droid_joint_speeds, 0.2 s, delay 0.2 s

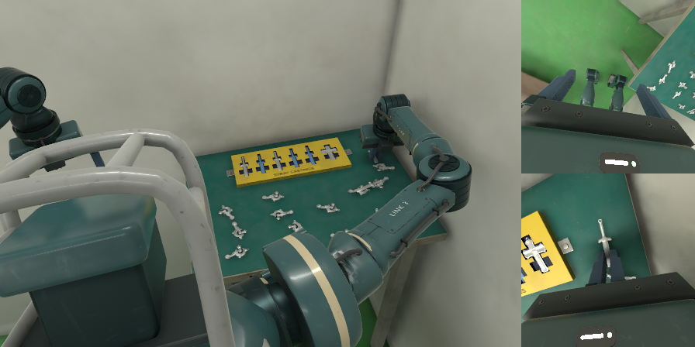R joints 102 81 -114 60 -83 64 3, 440 -683 14, 26 -11 -96, -41 -91 -1, 9. L joints 125 18 -101 80 123 -97 61, 457 57 262, 0 0 -100, 0 -100 0, 110. Torso joints 258. Base. Camera -193 -57 773, 67 -28 -69, -45 -89 -7

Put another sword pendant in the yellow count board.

[0.17, 0.02, 0.11, 0.16, -0.17, 0.23, 0.13, 1.00, 0.00, 0.00, 0.00, 0.00, 0.00, 0.00, 0.00, 0.00, 0.000, 0.000, 0.000, 0.00]
